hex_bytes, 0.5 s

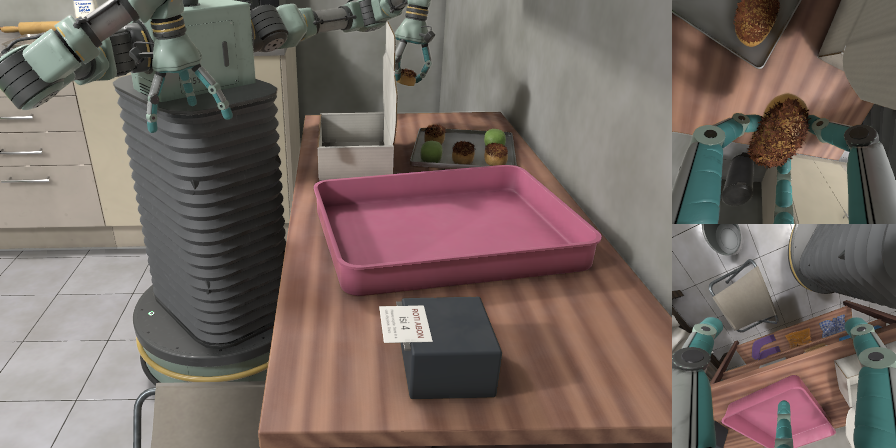R -293 341 1136, 10 99 5, 76 -11 64, 142, tips 0 -82 147, 71 41 147, -71 41 147. L 182 401 1647, -18 98 -12, -60 -20 -77, 52, tips 0 33 147, 29 -17 146, -30 -17 147. Base. Camera 1347, -1 46 89, 100 2 0

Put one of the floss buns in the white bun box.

8048047FE80080080000080080080080080080080080080047EC0A94156585B7B3A75800800800800800800800800800800800800
